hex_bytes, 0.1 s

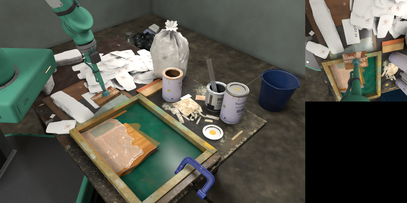R -193 648 808, 21 97 -9, 74 -10 66, 0. Camera 742, -1 64 77, 100 1 0

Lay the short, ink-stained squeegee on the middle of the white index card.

9208197E081E80C810FFF
